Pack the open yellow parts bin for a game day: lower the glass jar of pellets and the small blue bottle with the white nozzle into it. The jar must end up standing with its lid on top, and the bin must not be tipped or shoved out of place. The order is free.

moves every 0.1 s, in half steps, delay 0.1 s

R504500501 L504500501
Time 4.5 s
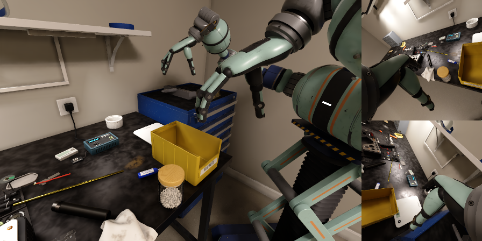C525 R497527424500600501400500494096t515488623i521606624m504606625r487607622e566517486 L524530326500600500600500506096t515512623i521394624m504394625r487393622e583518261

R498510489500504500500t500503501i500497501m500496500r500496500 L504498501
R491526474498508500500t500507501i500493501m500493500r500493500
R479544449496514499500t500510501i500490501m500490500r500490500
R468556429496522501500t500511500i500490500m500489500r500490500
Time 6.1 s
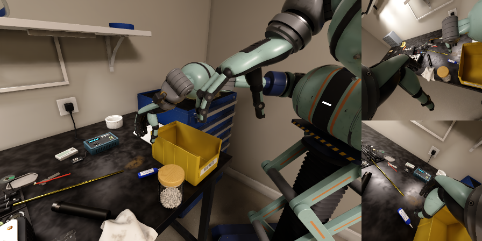C525 R471578370491599488423501563048t515516624i521579626m504579626r488581622e548535427 L524530326500600500600500506096t515512623i521394624m504394625r487393622e583518261

R496598479497518504500
R500584488497512504500
R505566497500508502500
R506546499500506502500
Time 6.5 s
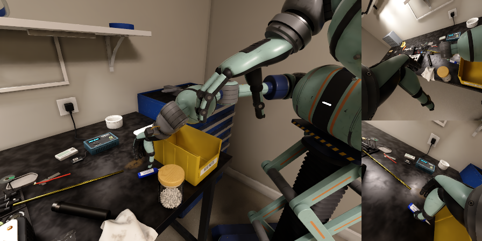C525 R469595367489599488429500570051t515514625i521580625m504580625r488581622e550542419 L524530326500600500600500505096t515512623i521394624m504394625r487393622e583518261

R506524503
hold
hold
hold
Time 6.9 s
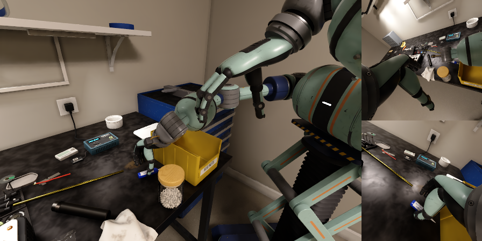C525 R469600366488599488431500572052t515514625i521580625m504580625r488581622e550546417 L524530326500600500600500505096t515512623i521394624m504394625r487393622e583518261

hold
R508498501
R510496502
hold
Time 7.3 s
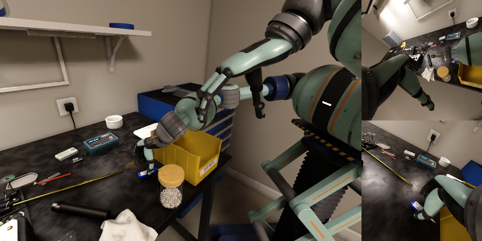C525 R469600366488599488431500572052t515514625i521580625m504580625r488581622e550546417 L524530326500600500600500505096t515512623i521394624m504394625r487393622e583518261

hold
hold
R508512499t500503500i500498500m500498500r500498500
R509524498t500506500i500494500m500495500r500494500
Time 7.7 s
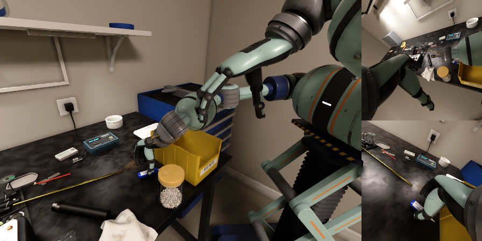C525 R469601366488599488431500572051t515514625i521580625m504580625r488580622e550546417 L524530326500600500600500505096t515512623i521394624m504394625r487393622e583518261

R511530498t500509500i500491500m500491500r500491500
R508522499t500511500i500489500m500490500r500489500
R508516501t500511500i500489500m500489500r500489500
R508508503t500511500i500489500m500489500r500489500
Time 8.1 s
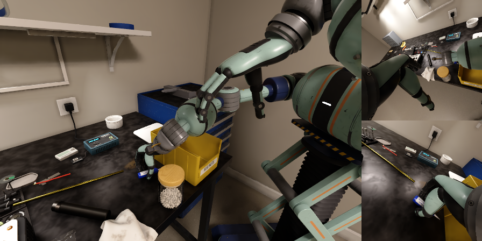C525 R470606365488599488431500572031t515524625i521569626m504570625r488570622e551549416 L524530326500600500600500505096t515512623i521394624m504394625r487393622e583518261

R508506503498500500500t501502499i500498499m500499500r500495500
Rt501507498i500495499m500498500r500495500
Rt502513495i500492497m500498499
Rt501515495i500491497m500497499
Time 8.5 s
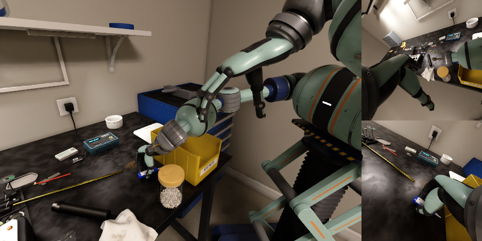C525 R469606366487598488431500572017t515532623i521563625m504564624r488562622e551549416 L524530326500600500600500505096t515512623i521394624m504394625r487393622e583518261

Ri499490497m500496499r500497500
Rt502512497r500497499
hold
Ri500489497r500497499
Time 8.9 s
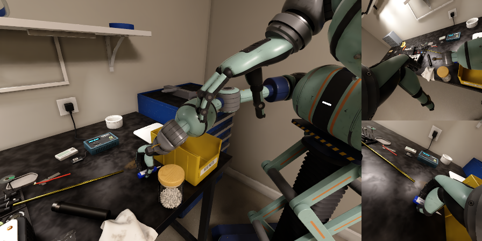C525 R469606366488599488430500572015t515533623i521563625m504562624r487561621e551549416 L524530326500600500600500505096t515512623i521394624m504394625r487393622e583518261

R510500502t502513496
R510480502
R508456501
R506426501t501509498i499492498m500498500r500499500e503478482
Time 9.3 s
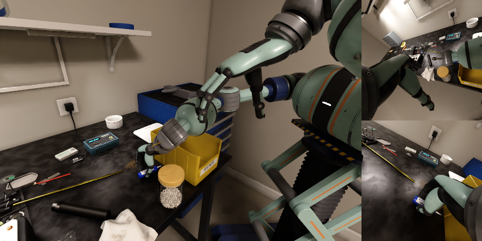C525 R470604366488599488431500572015t515532623i522562625m504562624r487560621e551549416 L524530326500600500600500505096t515512623i521394624m504394625r487393622e583518261

R508408503
R509400504
R508398503m500499499
R515410507500496500500
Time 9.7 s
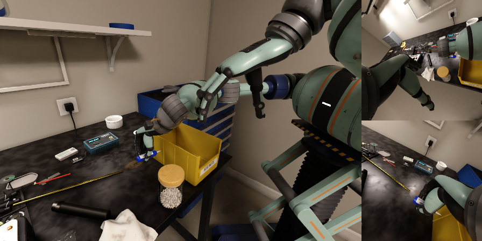C525 R470583366488598488431500572015t515531624i521562625m504562625r487560621e550538418 L524530326500600500600500505096t515512623i521394624m504394625r487393622e583518261

R522424514500492500500e499458516
R537442531500490500500e494470552
R553456542498488500500e494480578
R569472554498484500500t502512496i499491497m500498499e495494595
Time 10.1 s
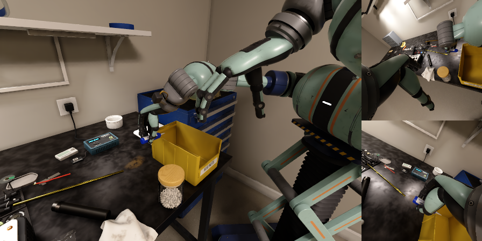C525 R477570371488598487426500567016t515532624i521562625m504562624r487560621e548530432 L524530326500600500600500505096t515512623i521394624m504394625r487393622e583518261

R577480559500482500500t502514496i499490497r500498499e500502598
R577494559500484498500t502515495m500497499
R569504554500484498500
R554512540500486498500t502515495i500488496m500496499
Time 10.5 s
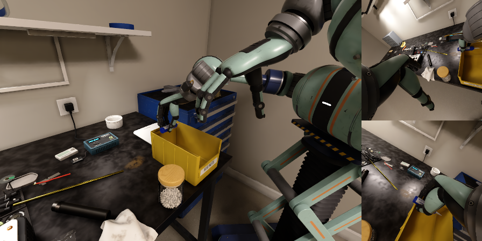C525 R491568383489598485418500557015t515532624i521562626m504562624r487560621e550529453 L524530326500600500600500505096t515512623i521394624m504394625r487393622e583518261

R536514525500490498500
R520512512500494498500t501514496m500497499r501499500
Rt501510497i499491497m500498500r501500500
hold
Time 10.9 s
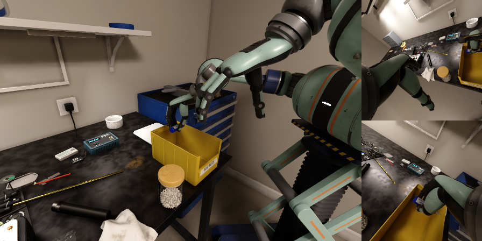C525 R496570387490598485415500553015t515532624i521562625m504561624r488560621e551531460 L524530326500600500600500505096t515512623i521394624m504394625r487393622e583518261

Rr500499500
hold
R502512500
R500532498
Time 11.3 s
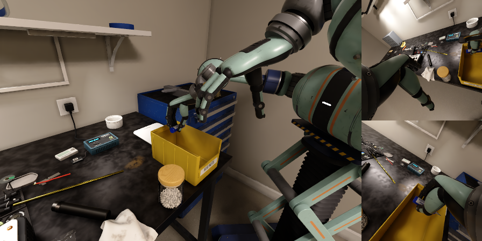C525 R496571387490598485415500553015t515532624i521562625m504561625r488560622e551531459 L524530326500600500600500505096t515512623i521394624m504394625r487393622e583518261

R500558498
R500578498
R502586498
R504582501
